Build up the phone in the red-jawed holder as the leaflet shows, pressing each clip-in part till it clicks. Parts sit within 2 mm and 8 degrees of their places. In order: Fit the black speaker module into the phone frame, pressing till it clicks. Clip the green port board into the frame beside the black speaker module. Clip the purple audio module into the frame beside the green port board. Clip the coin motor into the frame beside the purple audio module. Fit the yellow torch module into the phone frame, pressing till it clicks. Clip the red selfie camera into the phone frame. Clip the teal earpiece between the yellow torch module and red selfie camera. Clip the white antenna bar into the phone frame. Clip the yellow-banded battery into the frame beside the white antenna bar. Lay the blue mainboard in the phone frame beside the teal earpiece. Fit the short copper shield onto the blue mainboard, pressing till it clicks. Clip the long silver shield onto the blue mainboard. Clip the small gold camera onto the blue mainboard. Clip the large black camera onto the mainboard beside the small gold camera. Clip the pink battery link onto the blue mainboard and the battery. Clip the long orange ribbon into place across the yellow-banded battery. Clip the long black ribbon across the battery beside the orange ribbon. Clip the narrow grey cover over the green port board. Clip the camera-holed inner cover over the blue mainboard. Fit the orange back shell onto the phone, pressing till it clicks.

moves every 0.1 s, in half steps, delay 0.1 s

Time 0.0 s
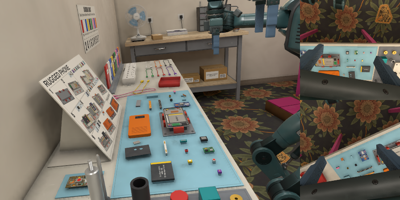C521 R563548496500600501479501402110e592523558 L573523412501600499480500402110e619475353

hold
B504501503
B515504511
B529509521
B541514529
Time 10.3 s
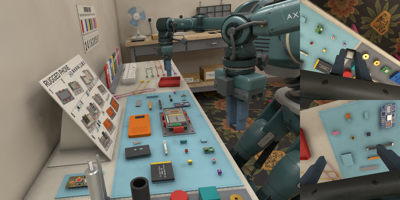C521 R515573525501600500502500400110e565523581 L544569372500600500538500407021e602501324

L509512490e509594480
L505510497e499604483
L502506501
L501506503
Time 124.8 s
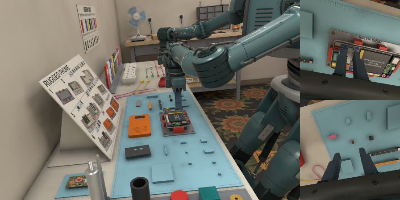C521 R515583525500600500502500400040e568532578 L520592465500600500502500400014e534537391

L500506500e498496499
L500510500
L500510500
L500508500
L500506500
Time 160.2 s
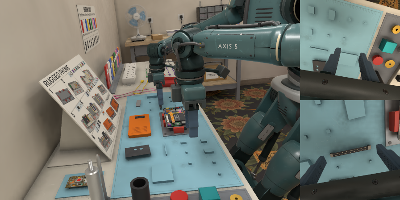C521 R503596499501600500502500400110e547534560 L519575383500600500501500400040e571517329

R500502500
R500512500
R500522500
R500520500
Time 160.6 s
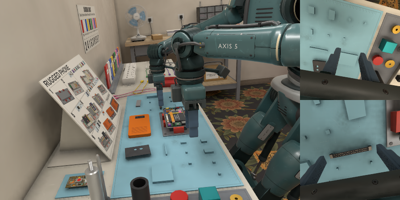C521 R503599500501600500502500400110e547535559 L519575383500600500501500400040e571517329

R500514500
hold
R500502500
R500500500500500500486
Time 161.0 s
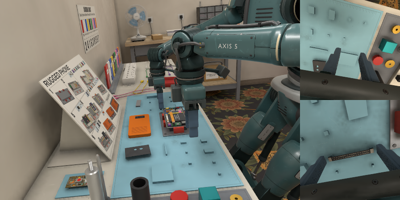C521 R503601500501600500502500400110e547535559 L519575383500600500501500400040e571517329

hold
hold
hold
hold
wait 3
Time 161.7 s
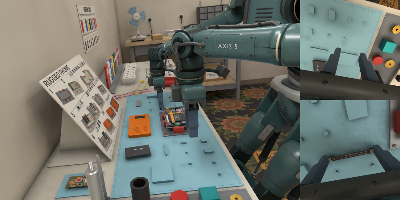C521 R503601500501600500502500400098e547535559 L519575383500600500501500400040e571517329

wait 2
R500490500
R501476496
R506454477
R511442453
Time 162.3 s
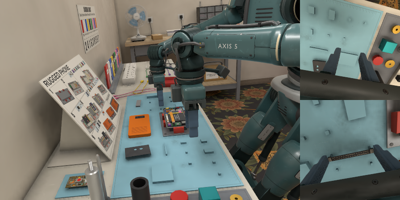C521 R503595498501600500502500400098e546534559 L519575383500600500501500400040e571517329

R521458418
R527486393
R531500382e461524415
R531500382e465524408
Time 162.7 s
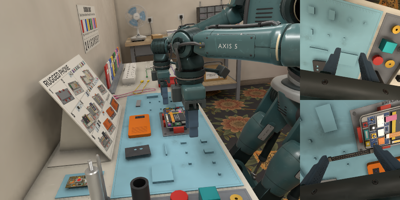C521 R509590477501600501502500400098e538535545 L519575383500600500501500400040e571517329

R531500382e471520404
R529500387
R523510413
R514518444
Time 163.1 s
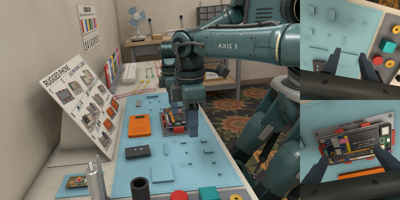C521 R515591453501600501502501400098e533539526 L519575383500600500501500400040e571517329

R507514473
hold
R500500500
hold
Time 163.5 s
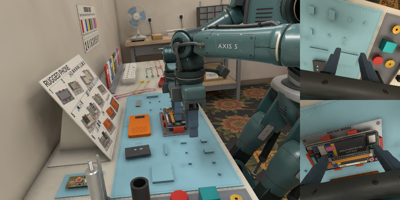C521 R516592450500600500502500400098e533540523 L519575383500600500501500400040e571517329

hold
hold
R500504500500498500500
R500510500
R500510500
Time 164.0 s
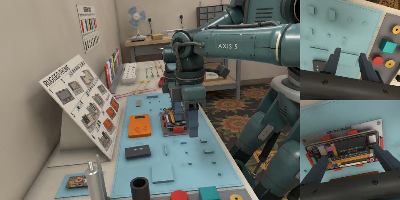C521 R516593450500600500502500400098e533540523 L519575383500600500501500400040e571517329

R500508500
R500506500
R500504500500500500504
hold
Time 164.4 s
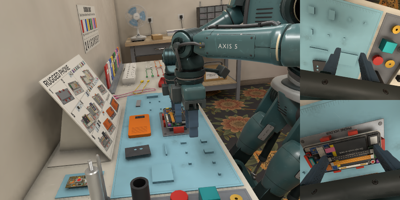C521 R516595450500600500503500400099e533540523 L519575383500600500501500400040e571517329

hold
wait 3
R500496500
R500492500500500500482
hold
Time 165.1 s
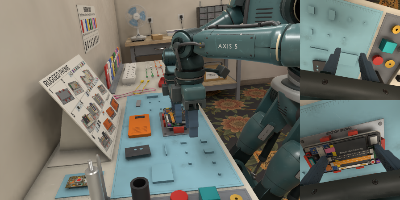C521 R516595450500600500503500400102e533540523 L519575383500600500501500400040e571517329

hold
hold
hold
R500502500
R500504500
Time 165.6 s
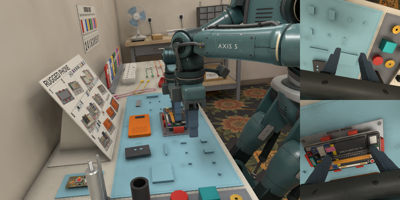C521 R516594450500600500503500400084e533540523 L519575383500600500501500400040e571517329

hold
R500502500
R500504500
hold
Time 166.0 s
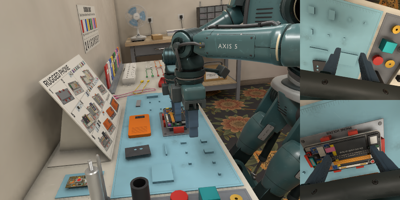C521 R516594450500600500503500400084e533540523 L519575383500600500501500400040e571517329

R500504500
R500504500
R500504500
hold
hold
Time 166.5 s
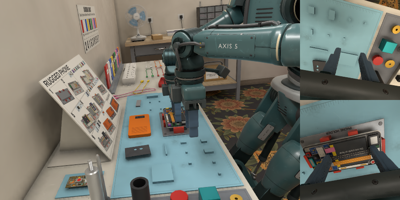C521 R516595450500600500503500400084e533540523 L519575383500600500501500400040e571517329

R500494500
R499484504500504500500
R482474528500524500500
R464474558500546500460
R448484580500560500460
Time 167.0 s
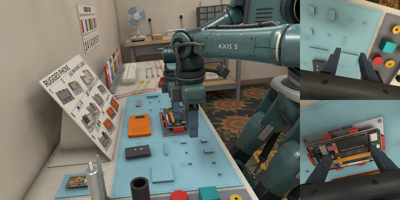C521 R513591454500600501490501400084e533539528 L519575383500600500501500400040e571517329

R442496593500568500460
R438500598500572500460e522504562
R438500598500572500500
R438502598500572500500
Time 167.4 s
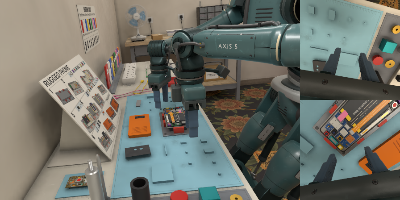C521 R502590471500600500448500415058e536538538 L519575383500600500501500400040e571517329

R438502598500572500500
R438500598500572500500
R439502596500570500500
R441508594502570501500
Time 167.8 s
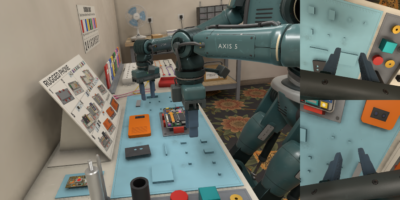C521 R487590496501600500408501461036e540537549 L519575383500600500501500400040e571517329

R445516589502568501500
R464532558502548501500
R486544523500524500500
R497532501
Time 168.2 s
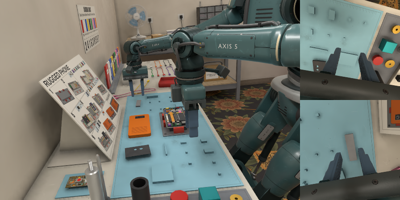C521 R477595511501600500400501502036e541538549 L519575383500600500501500400040e571517329

hold
hold
R500500500
R500502500
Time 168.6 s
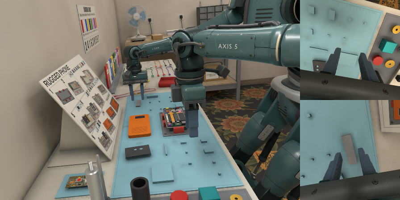C521 R477598511501600500400501504036e541538549 L519575383500600500501500400040e571517329

R500514500
R500524500
R502522501
R500512500
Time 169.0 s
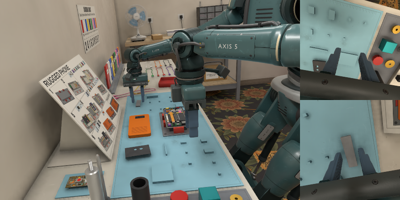C521 R477602511501600500400501504036e541539548 L519575383500600500501500400040e571518329

R500506500
hold
hold
R500500500502500501483
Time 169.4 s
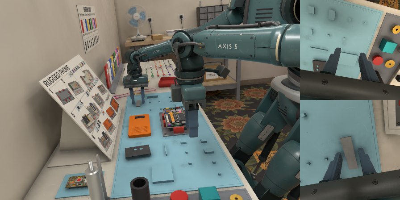C521 R477602511501600500400501503036e542540548 L519575383500600500501500400040e571518329

hold
hold
hold
hold
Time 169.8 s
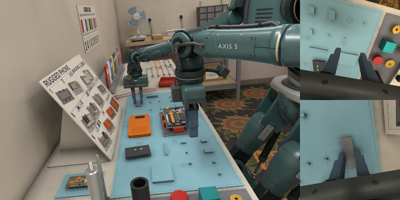C521 R477602511500600501400500503021e541540548 L519575383500600500501500400040e571518329

hold
R500490500
R501476498500498500500
R505450491500488500500
R514434475498476499500
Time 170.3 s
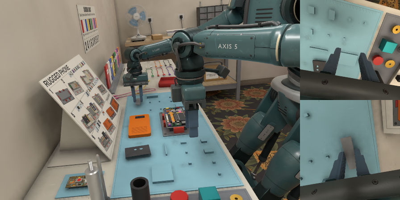C521 R477599511500600501400500502021e541539549 L519575383500600500501500400040e571518329

R530450442498458499500
R543478413500444500500
R552496399500438500500e489512469
R553498397500438500500e487514462
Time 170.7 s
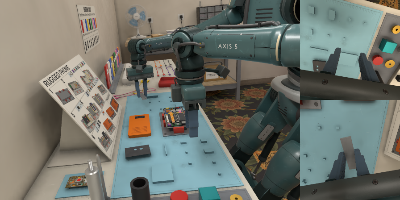C521 R485590496500600500405500468021e540536548 L519575383500600500501500400040e571518329

R553500397500438500500
R551500397500438500500
R552500395500438500500
R553500397498438499500
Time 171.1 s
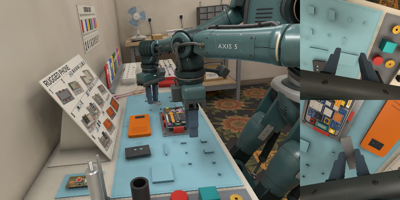C521 R498590471500600501435500424021e535538536 L519575383500600500501500400040e571517329

R553498397499438497500
R553498397500438500500
R553500397500436500500
R551502403500440500500e494502422
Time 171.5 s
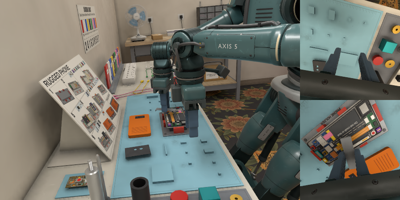C521 R509590449500600500477500403021e532538520 L519575383500600500501500400040e571517329

R537510426500454500500
R524518453500470500500
R509514480498486499500
R502504494
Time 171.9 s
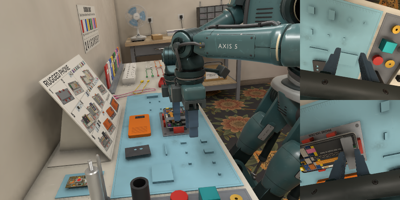C521 R515592437500600501502501400021e532538511 L519575383500600500501500400040e571517329

R500500500
hold
hold
R500504500
R499508502
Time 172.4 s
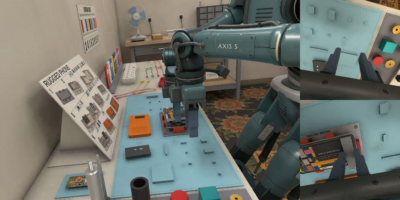C521 R515593437500600500502500400021e532539510 L519575383500600500501500400040e571517329

R501510503
R500510500
hold
R500504500500500500504
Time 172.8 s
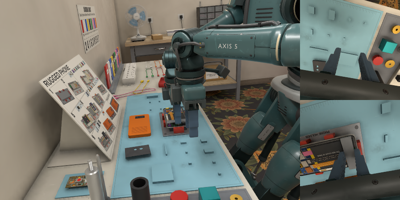C521 R515594437500600500502500400021e532540510 L519575383500600500501500400040e571517329

hold
hold
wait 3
R500494500
R500490500500500500487
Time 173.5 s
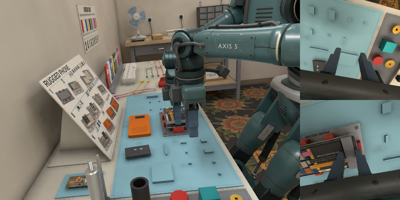C521 R515595437500600500502500400025e532540511 L519575383500600500501500400040e571517329

R500492500
hold
hold
hold
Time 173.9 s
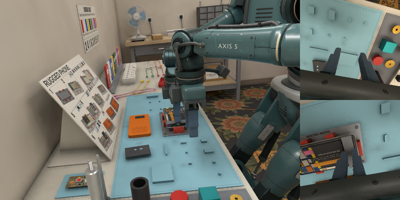C521 R515593437500600500502500400012e532539511 L519575383500600500501500400040e571517329

R500502500
R498504499
hold
R501504498
hold
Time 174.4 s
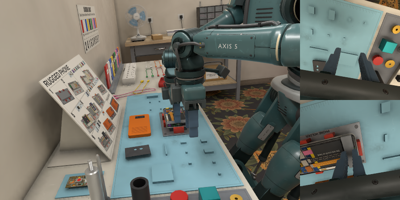C521 R515594437500600500502500400012e532539510 L519575383500600500501500400040e571517329

R500504500
R500504500
R500506500
hold
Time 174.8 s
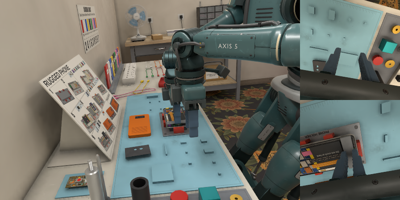C521 R515595437500600500502500400012e532539510 L519575383500600500501500400040e571517329

hold
R500496500 L492504504
R500486506 L482508509500498500500
R500474532 L463514522500496500500
R500468563500500500528 L442522536500496500526
